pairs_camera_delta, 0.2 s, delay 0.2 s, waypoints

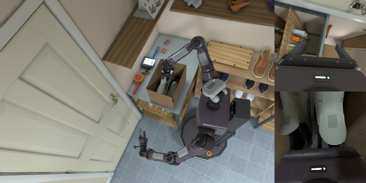R 311 -132 1640, 30 44 85, -86 -27 44, 9. L 50 386 1648, -4 -88 48, -35 -43 -83, 110. Base. Camera 2394, -23 -41 -88

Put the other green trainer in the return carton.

R: position x=+6 y=+13 z=+27 rotation rx=-0.3 ry=-0.4 rz=+0.2 grip=-9 | L: position x=+0 y=-1 z=+0 | base forward=+0 left=+0 turn_left=+0.0
